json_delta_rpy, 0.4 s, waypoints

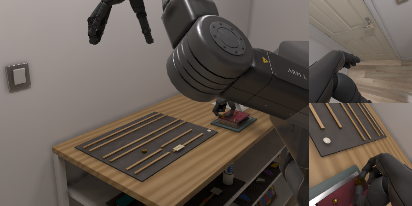R 129 -678 35, 0 0 -100, 100 -8 1, 6, tips 17 32 107, 19 61 109, 6 44 69, -10 41 62, -21 40 56. L 465 81 531, 0 0 -100, -100 0 0, 96, tips 15 12 123, 21 -106 124, 4 -106 125, -13 -107 122, -28 -104 102. Base. Camera 331 787 646, 8 -93 -35, -100 -9 0

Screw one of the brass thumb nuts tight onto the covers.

{"right": {"position": {"x": 0.6, "y": 0.5, "z": -0.2}, "rotation": {"roll": 0.0, "pitch": 0.1, "yaw": 0.0}, "grip": 0.12, "thumb": {"thumb_x": 0.6, "thumb_y": -3.4, "thumb_z": -0.7}, "index": {"index_x": -0.1, "index_y": 4.2, "index_z": -0.8}, "middle": {"middle_x": 0.0, "middle_y": 0.0, "middle_z": 0.1}, "ring": {"ring_x": -0.1, "ring_y": 0.0, "ring_z": -0.6}, "little": {"little_x": -0.4, "little_y": 0.1, "little_z": -0.8}}, "left": {"position": {"x": 0.0, "y": 0.3, "z": 0.0}}, "base": {"forward": 0.1, "left": 0.0, "turn_left": 0.0}}
